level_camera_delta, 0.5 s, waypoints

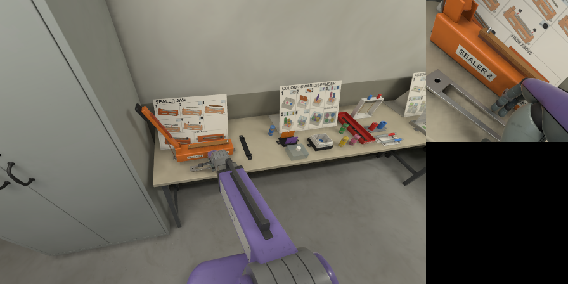R -4 843 608, 0 100 0, -18 0 98, 44, tips 15 18 122, 23 77 123, 6 77 123, -8 31 78, -18 32 70. Base. Head -10 47. Camera 867, 0 73 68, 100 0 0

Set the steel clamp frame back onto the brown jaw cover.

R500500500500500500486t500506500i500492500m500491500r500500499l500500501
